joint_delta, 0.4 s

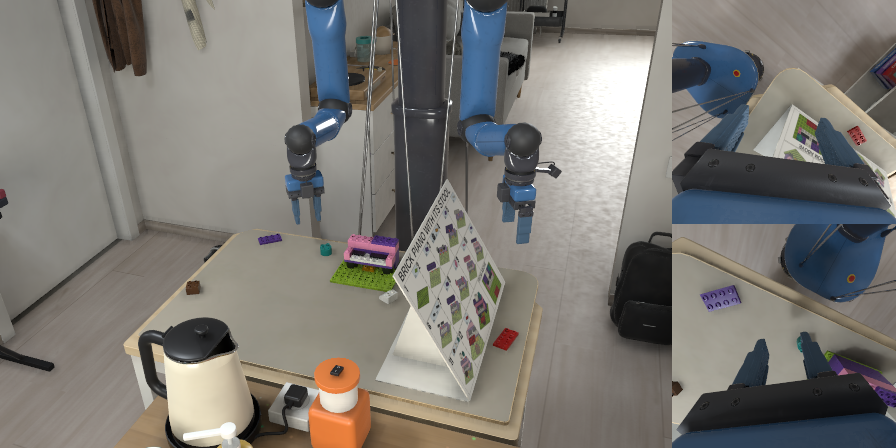R joints -7 -15 117 0 -103 -29, 340 -183 103, 0 0 -100, -58 81 0, 46. L joints 30 -10 122 0 -112 -93, 322 358 151, 0 0 -100, 89 46 0, 94. Torso joints 789. Base. Camera 1712 520 938, -79 -36 -49, -38 92 -6

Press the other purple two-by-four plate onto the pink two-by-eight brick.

R633501454500543798500 B500500500
